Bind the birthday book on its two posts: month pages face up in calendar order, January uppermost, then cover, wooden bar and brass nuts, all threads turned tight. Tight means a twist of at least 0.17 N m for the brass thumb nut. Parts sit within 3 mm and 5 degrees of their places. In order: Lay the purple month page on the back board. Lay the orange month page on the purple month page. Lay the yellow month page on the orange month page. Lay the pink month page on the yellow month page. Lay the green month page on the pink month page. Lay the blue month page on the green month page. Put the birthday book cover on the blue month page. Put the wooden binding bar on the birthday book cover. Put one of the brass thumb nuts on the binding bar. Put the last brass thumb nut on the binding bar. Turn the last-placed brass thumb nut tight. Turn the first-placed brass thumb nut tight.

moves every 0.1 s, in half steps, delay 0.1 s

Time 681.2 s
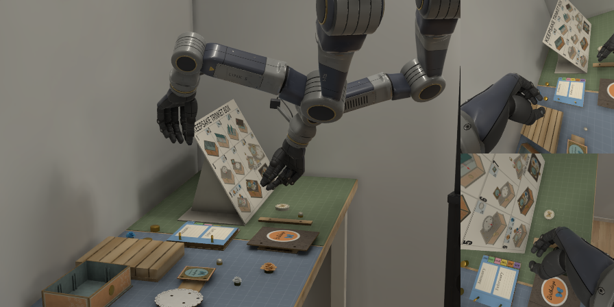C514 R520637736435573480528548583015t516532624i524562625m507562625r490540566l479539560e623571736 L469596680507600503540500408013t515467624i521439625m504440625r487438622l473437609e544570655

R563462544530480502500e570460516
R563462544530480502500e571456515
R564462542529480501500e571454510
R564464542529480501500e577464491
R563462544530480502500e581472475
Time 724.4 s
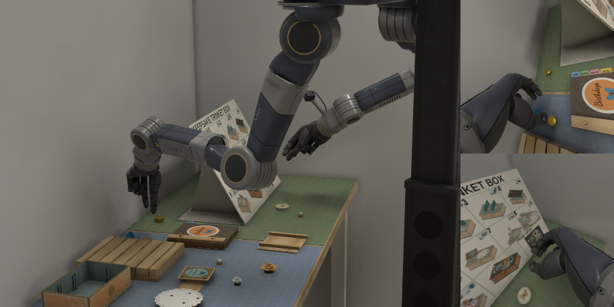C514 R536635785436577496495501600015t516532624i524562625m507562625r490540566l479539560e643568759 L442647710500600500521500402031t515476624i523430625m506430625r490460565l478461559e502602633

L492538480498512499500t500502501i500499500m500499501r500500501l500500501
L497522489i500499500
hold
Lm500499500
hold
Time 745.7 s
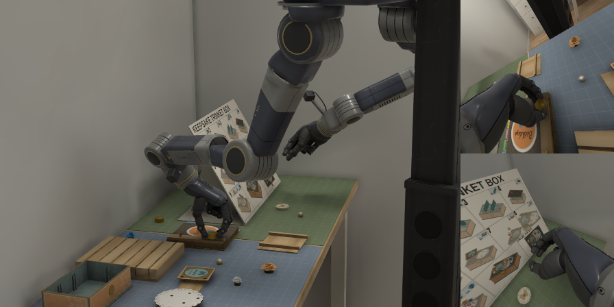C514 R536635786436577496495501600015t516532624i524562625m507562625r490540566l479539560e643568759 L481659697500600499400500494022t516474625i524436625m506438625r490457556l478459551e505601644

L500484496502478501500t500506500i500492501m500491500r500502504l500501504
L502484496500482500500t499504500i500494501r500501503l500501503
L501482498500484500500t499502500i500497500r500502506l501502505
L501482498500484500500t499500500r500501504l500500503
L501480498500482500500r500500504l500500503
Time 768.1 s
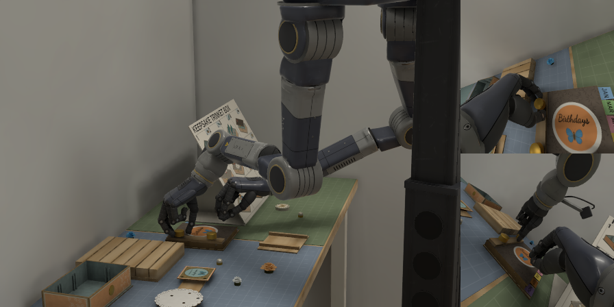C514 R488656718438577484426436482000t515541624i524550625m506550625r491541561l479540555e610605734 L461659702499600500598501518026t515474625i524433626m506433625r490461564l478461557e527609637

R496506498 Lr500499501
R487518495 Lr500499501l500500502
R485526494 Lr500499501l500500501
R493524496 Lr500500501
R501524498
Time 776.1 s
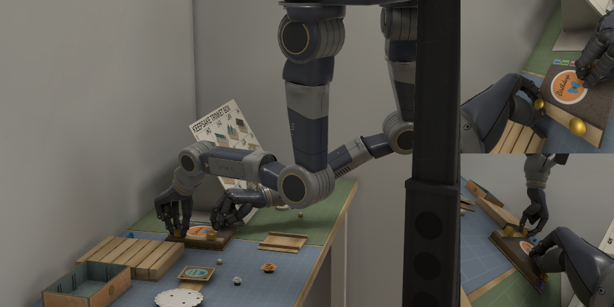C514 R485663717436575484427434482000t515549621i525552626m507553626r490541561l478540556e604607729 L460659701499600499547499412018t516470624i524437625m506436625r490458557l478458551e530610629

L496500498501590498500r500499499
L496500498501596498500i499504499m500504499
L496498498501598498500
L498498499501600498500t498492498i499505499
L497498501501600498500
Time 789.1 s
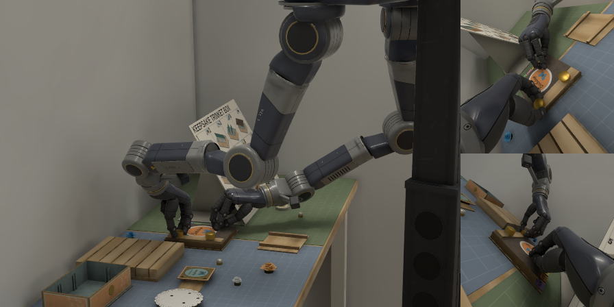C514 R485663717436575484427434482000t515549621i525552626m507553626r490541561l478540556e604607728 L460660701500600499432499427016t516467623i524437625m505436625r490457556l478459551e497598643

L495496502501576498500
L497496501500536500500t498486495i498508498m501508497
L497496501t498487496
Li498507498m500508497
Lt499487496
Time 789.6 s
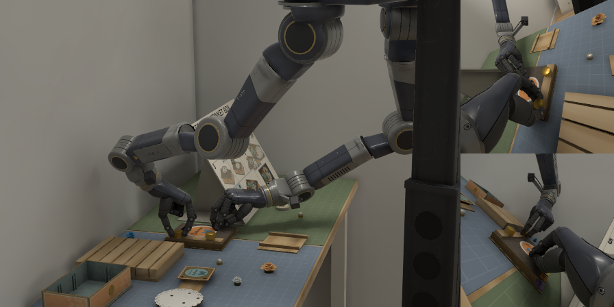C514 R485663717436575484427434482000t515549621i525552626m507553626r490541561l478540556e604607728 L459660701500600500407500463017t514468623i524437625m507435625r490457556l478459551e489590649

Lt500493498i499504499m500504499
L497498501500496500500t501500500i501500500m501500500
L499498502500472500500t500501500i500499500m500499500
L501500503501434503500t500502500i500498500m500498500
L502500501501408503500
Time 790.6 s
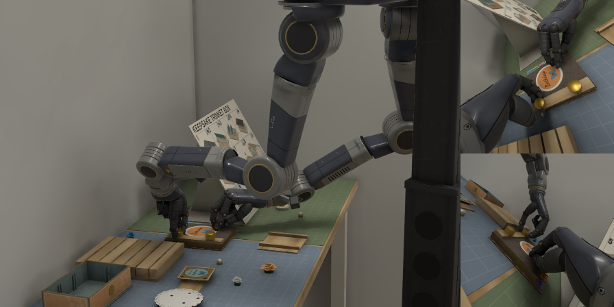C514 R485663717436575484427434482000t515549621i525552626m507553626r490541561l478540556e604607729 L459660701500600499500499400022t514470624i525434625m506433625r490457556l478459551e519608633

L503500499500406500500
L502500501500416500500
L501500503500422500500
L501500503500424500500
L502500501500424500500
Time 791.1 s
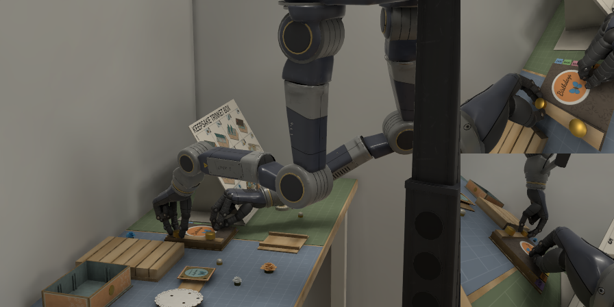C514 R485663717436575484427434482000t515549621i525552626m507553626r490541561l478540556e603607729 L460660701500600500572499431022t514471624i524434625m506433625r490457556l478459551e531610627

L502500501499422502500
L502500501499418502500
L499500502500414500500
L497500501500408500500
L497500501500402500500e466488575
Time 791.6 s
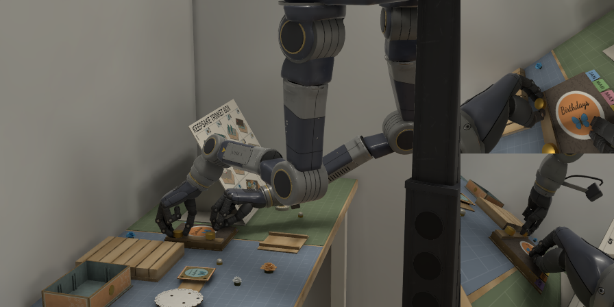C514 R485663717436575484427434482000t515549621i525552626m507553626r490541561l478540556e604607729 L460660702500600500599500512023t514471624i524434625m506433625r490457556l478459551e526609634

L497500501500400500500
L499498502498400499500
L498498499498400499500t501498499
L500500500500406500500
L501500498499442497500t501497499
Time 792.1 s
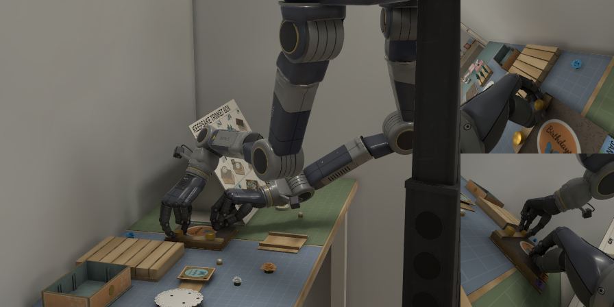C514 R485663717436575484427434482000t515549621i525552626m507553626r490541561l478540556e604607729 L460660702499600500558501582023t514471623i524434625m506433625r490457556l478459551e517600658

L501498498499480497500
hold
hold
hold
hold
L499500497500504500500t501500501i499502500m500501500r500503510l501502509
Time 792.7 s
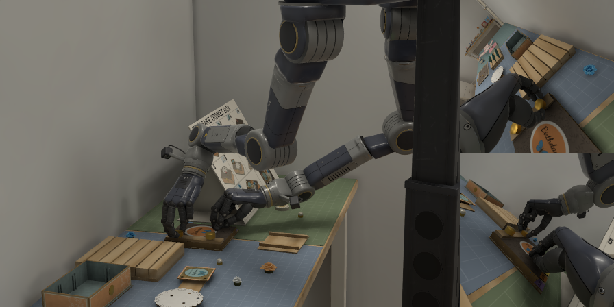C514 R485663717436575484427434482000t515549621i525552626m507553626r490541561l478540556e604607729 L460659702500600500551500586022t514471623i524434625m506433625r490457556l478459551e516599661

L497500496500514500500t502490498i498507498m500506498r500502508l501502507
L497500496500546500500t503478492i498512496m499512495r500501504l500501503
L499502497500580500500t503473489i498513495m499513494r500500497l500500498
L500500496500596500500i499511497m500511496r500500497
L500500496500600500500t500473490i498512497m500512496r500500497l501499498
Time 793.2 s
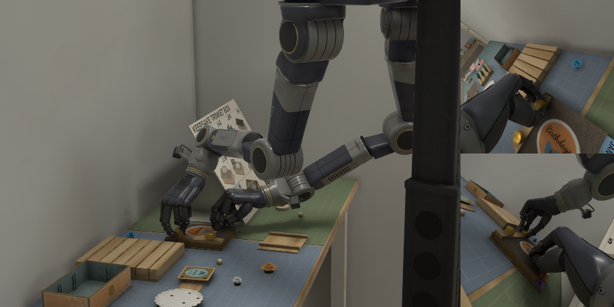C514 R485663717436575483427434482000t515549621i525552626m507554626r490541561l478540556e604607728 L460660702500600500582500557016t517469623i523438624m505437624r490460561l479461556e521606646

L498500495500600500500t499474490m500511496r500499497l501499498
L498500495500598500500t498477491i498510496m500510496l501499498
L498500495500592500500t497482493i499507497m500507497r500499497l500500498
L498500495502586501500t496486495i499505498m500505498l500500498
L497500494502582501500t496488496m500504498r500499498l500499498
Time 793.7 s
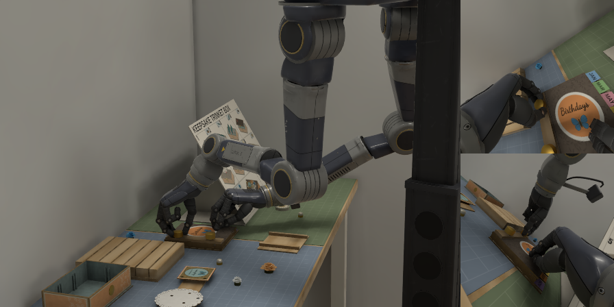C514 R485663717436575484427434482000t515549621i525552626m507554626r490541561l478540556e604607729 L460660702501600499595499470017t518469623i523438625m506437624r490459557l479460553e531610629

L496500495502578501500i499505499l500499499
L496500495502576501500t496487496i499506498m500506498r499499499
L494498495500578500500t496485495i499507498m500507498
L493498496500578500500t497483495i499509498m500509498
L493500496502584501500t497482494i499510497m500509497r500499500
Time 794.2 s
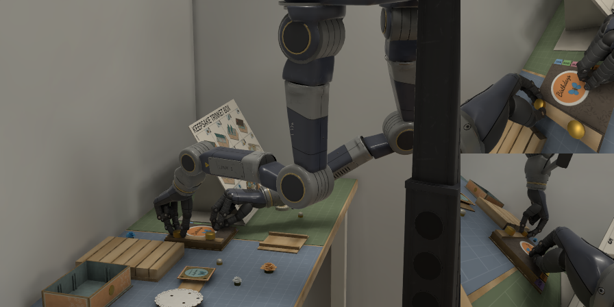C514 R485663717436575484427434482000t515549621i525552626m507554626r490541561l478540556e604607729 L460660702500600499549499413017t517469623i524437625m506436625r490458556l478459551e529610629

L493500496503592499500i499509497e431490525
L493500496501598498500t496485495i499507498m500508497
L492500498500598500500t496486495i499506498m500507497
L494500499500598500500t496488496
L494498499501600498500m500507498
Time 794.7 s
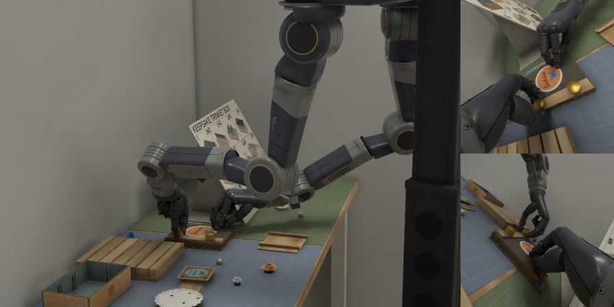C514 R485663717436575484427434482000t515549621i525552626m507554626r490541561l478540556e604607729 L460660701499600499464499407017t516469623i524438625m506436625r490457556l478459551e507604637

L493498501501600498500i498505498
L495498502501600498500i498506498
L495498502500576500500
L496498500500536500500t497487496i499507498m499509497
hold
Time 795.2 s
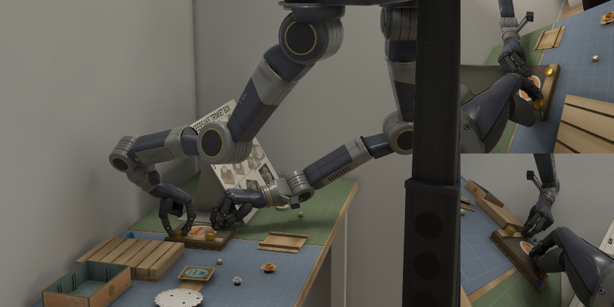C514 R485663717436575484427434482000t515549621i525552626m507554626r490541561l478540556e604607729 L459660701500600500407500462017t515468623i524437625m507435625r490457556l478459551e489590649

L497498501
hold
L496498503500498500500t499493498i499504499m500505498
L496498503500494500500t501500500i500499500m500501500
L498500504500470500500t500501500i500498500m500499500
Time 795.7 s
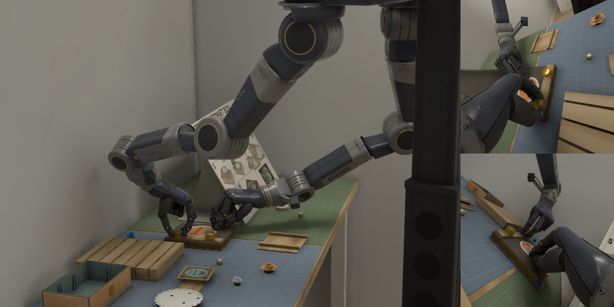C514 R485663717436575484427434482000t515549621i525552626m507554626r490541561l478540556e604607729 L459660701500600500407500463018t514468623i524437625m506435625r490457556l478459551e489590649

L499500502499434502500t500502500i500498500m500498500
L500500500500408500500
L501500498502402501500m500499500
L501500498502402501500
L503498499500402500500
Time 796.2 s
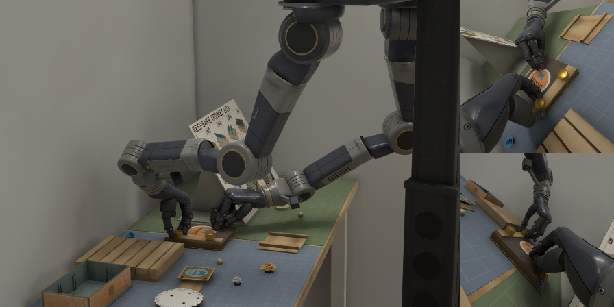C514 R485663717436575484427434482000t515549621i525552626m507554626r490541561l478540556e604607729 L459660701500600500454500411022t515471623i524434625m506432625r490457556l478459551e509605637

L502498501500402500500i500501499
L500500500499400502500
L502500501499406502500
L502498501502416501500i499502500
L502498501502422501500
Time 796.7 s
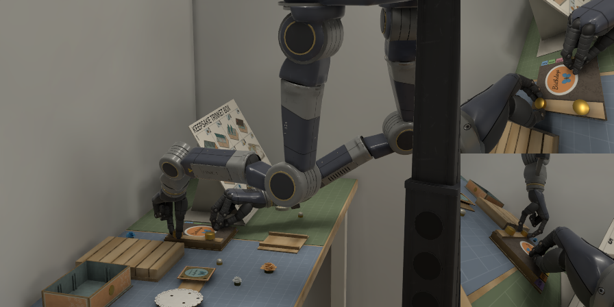C514 R485663717436575484427434482000t515549621i525552626m507554626r490541561l478540556e604607729 L459660701500600499543499410023t515471623i525434625m506433625r490457556l478459551e529610628

L502500501500424500500
L502500501500424500500
L500500500500422500500
L500500500500418500500t500499500
L499500502500414500500
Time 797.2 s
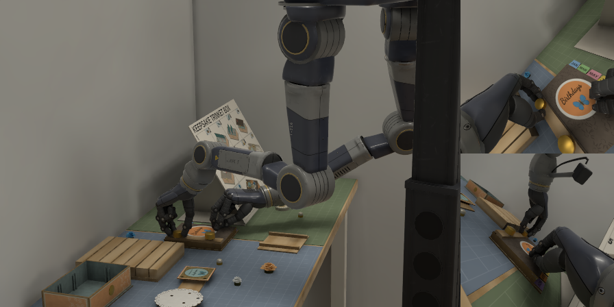C514 R485663717436575484427434482000t515549621i525552626m507554626r490541561l478540556e604607729 L460660702500600500592499461023t515471624i524435625m506433625r490457556l478459551e530610629

L497500501500408500500e470492557
L498500499500402500500
L499500502500400500500t500499499i500499500
L497500501499400502500
L497498501500400500500t501498499
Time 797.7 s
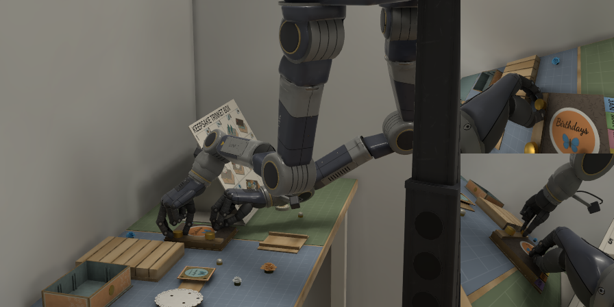C514 R485663717436575484427434482000t515549621i525552626m507554626r490541561l478540556e604607729 L459660702500600500588500548023t514472623i524435625m506433625r490457556l478459551e521605648

L500498500501408498500
L502498501499444497500t501497500
L501500498498480499500
Lt500499500
hold
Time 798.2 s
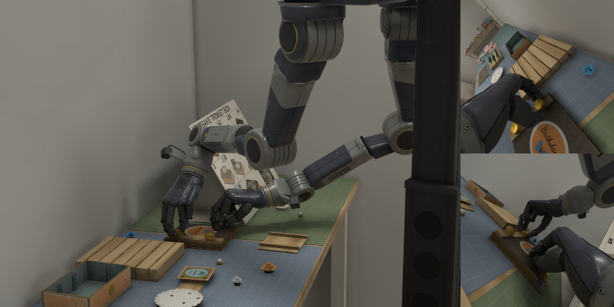C514 R485663717436575484427434482000t515549621i525552626m507554626r490541561l478540556e604607728 L460659702499600499550501586022t514471623i524435625m506433625r490457556l478459551e515598661

hold
hold
L499500497501504498500t501502501i500499501r500503510l501502508
L497500496501514498500t501494499i499503499m500504498r500503509l501502507
L497502496500550500500t502481494i499509497m500510496r500501504l500501503
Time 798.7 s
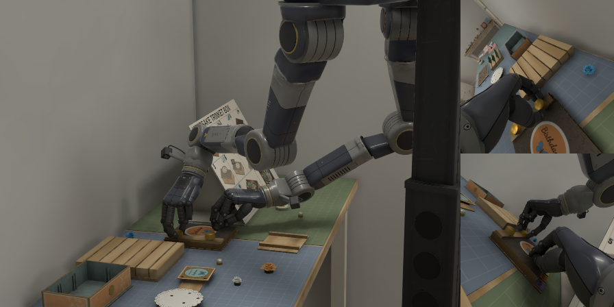C514 R485663717436575484427434482000t515549621i525552626m507554626r490541561l478540556e604607728 L459660702500600500554500584023t515472624i523435625m506434625r490460564l479461557e516599659

L499502497500588500500t504470488i498515495m500515494r500500497l500500498
L501500494500604500500t503469487r500500497
L501500494500606500500t502469487i498512496m500513495r500500497l501499498
L501500494500606500500t500470487r500499497l501499498
L499500493502604501500t499474490i499510497m499511496l501499498
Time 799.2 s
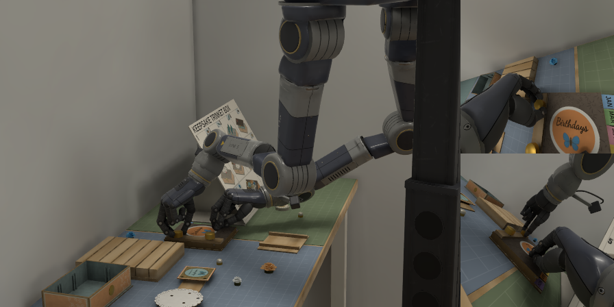C514 R485663717436575484427434482000t515549621i525552626m507554626r490541561l478540556e604607729 L460660702501600499600499507016t518468623i523438624m506437624r490459560l479460554e526609636

L498500495502594501500t498477491i499509497m499510496r500499497l500499498
L498500495500584500500t497480493i499508498m500509497l500500498
L497500494500580500500t496484495i499506498m500507497r500499498l500499498
L497500494502578501500t496486496m500506498
L495500493502576501500t496488496i499505499r500499499l500499499
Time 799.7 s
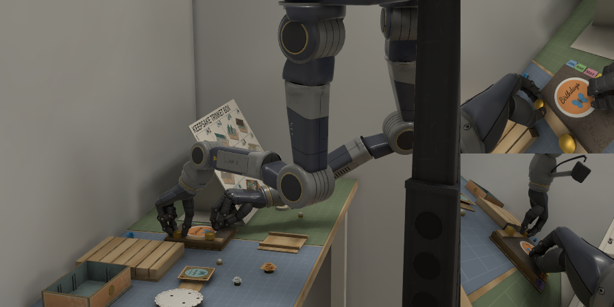C514 R485663717436575484427434482000t515549621i525552626m507554626r490541561l478540556e604607729 L460660702501600499573499432017t517469624i524438625m506436624r490458557l478458551e532610627

L494500495502578501500m500506498r499499499
L493500496502584501500e456496515
L493500496500590500500i499506498e436492519
L493500496500598500500t497487496
L494500499502604501500
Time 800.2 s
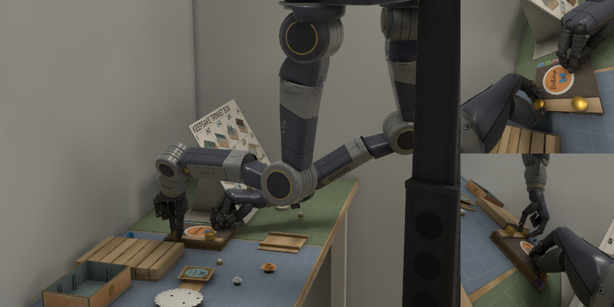C514 R485663717436575484427434482000t515549621i525552626m507554626r490541561l478540556e604607729 L460660701500600499500499400017t516469623i524437625m506436625r489457556l478458551e519608632

L494500499503606499500t497486496i498507498m500508497
L494498499501608498500t498485495
L493498501500608500500t498484495i498508498m500509497
L493498501500600500500
L496496500500562500500
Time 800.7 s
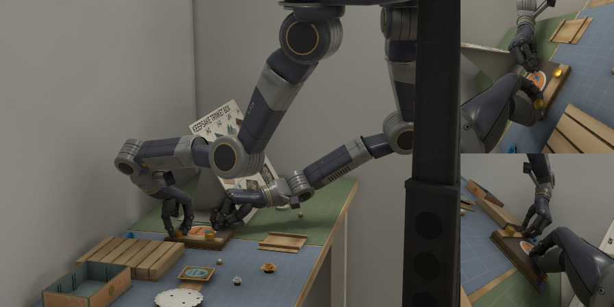C514 R485663717436575484427434482000t515549621i525552626m507554626r490541561l478540556e604607729 L459660701500600499413500450017t515467623i524436625m506435625r489457556l478458551e492594645

L497498501500522500500t498486496i499509497
L497498501
Lt499488496
Lt500491497i499505498m500507497
L497498501502496501500t500497499i499502499m500503499
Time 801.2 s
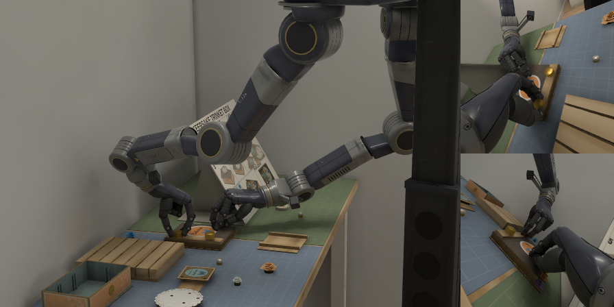C514 R485663717436575484427434482000t515549621i525552626m507554626r490541561l478540556e604607729 L459660701500600499411500454017t514468624i524437625m506435625r489457556l478458551e490592647

L496498503502486501500t501500500i500499500m500499500
L498500504500450500500t500502500i500498500m500498500
L499500502500412500500t500502500i500498500m500498500
L500500500500396500500
L501500498502394501500m499500500
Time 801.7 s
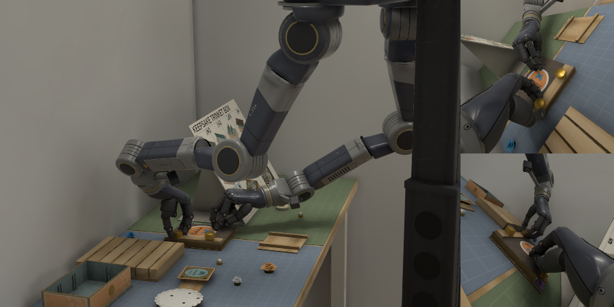C514 R485663717436575484427434482000t515549621i525552626m507554626r490541561l478540556e604607729 L459660702500600499450499413023t514471624i524434625m506432625r489457556l478458551e504603638

L503498499502394501500m500501500
L503498499500396500500
L502498501500404500500
L501500503500410500500
L502500501500416500500
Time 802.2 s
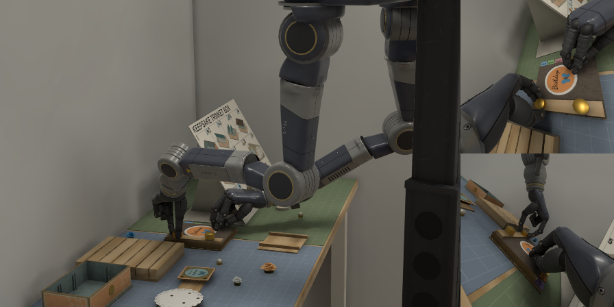C514 R485663717436575484427434482000t515549621i525552626m507554626r490541561l478540556e604607729 L459660701500600500541499409023t514471624i524434625m506433625r489457556l478458551e527609629

L502500501500422500500
L502500501499424502500
L502500501499424502500
L502500501500422500500
L499500502500418500500
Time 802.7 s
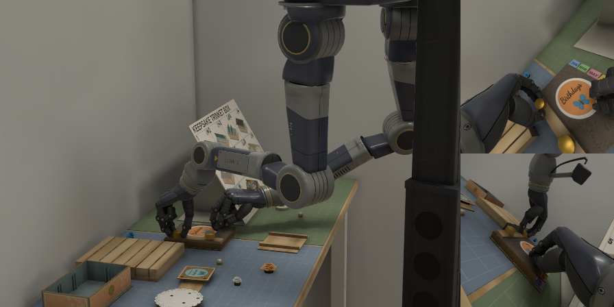C514 R485663717436575484427434482000t515549621i525552626m507554626r490541561l478540556e604607729 L460660702500600500592499460023t514471624i524434625m506433625r489457556l478458551e530610628

L497500501500408500500r500500501l500500501
L497500501499406502500t501500500e468490562
L500498500499438502500m500499500
hold
L499500497
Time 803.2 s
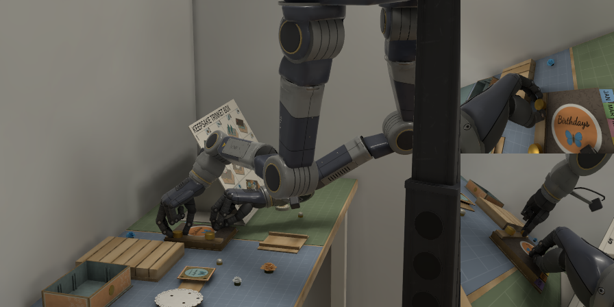C514 R485663717436575484427434482000t515549621i525552626m507554626r490541561l478540556e604607729 L460660702499600500598501520024t514472624i524434625m506433625r490457557l478458552e524608638

hold
Lt501501501i500503501m500504500r500502509l501503508
L500500500500504500500t501497499i499501500m500502499
L501500498500514500500t502485496i499506498m500507497r500501505l501501504
L501502498501546498500t503473491i498512496m500512495r500499498l501499498
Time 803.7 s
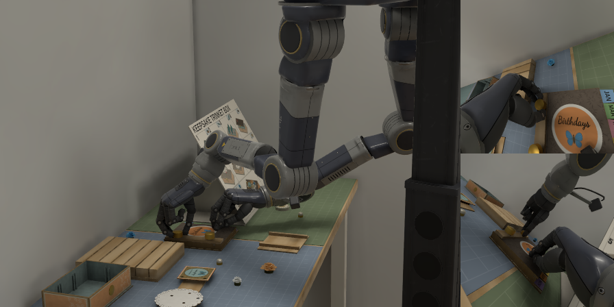C514 R485663717436575484427434482000t515549621i525552626m507554626r490541561l478540556e604607729 L460660702500600499599500515020t515470624i524436625m506436624r490460565l478461559e525608637

L501500498501578498500t503470488i498514495m500514494r500500497
L499500497500586500500t502470488i498514495r500500497l501500498
L499500497502582501500t502473489i498513496m499512495r500500497l500500498
L499498497502578501500t501475490i498512496l500500498
L498500499500576500500t501478492i498510497m500510496r500499497l500500498
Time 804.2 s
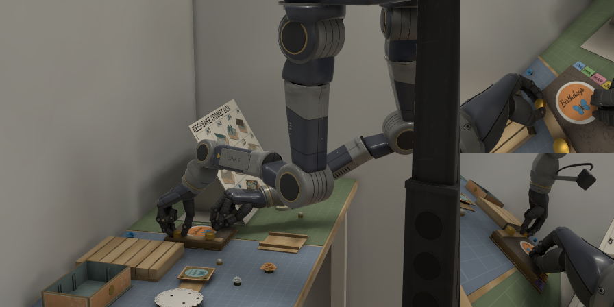C514 R485663717436575484427434482000t515549621i525552626m507554626r490541561l478540556e604607729 L460660702500600500583499444016t517468623i524437625m505437624r490459560l479460555e532610627

L498500499500576500500t499483494i498509497m501508497l500499498
L498498499502578501500t499485495i498508498m501507498r500499497l500499498
L498500499500580500500t499486496i499507498m500506498l500499498e461496514
L498500499501584498500t498487496r500499498
L498500499501590498500t498488496i499506498m500506498l500499499
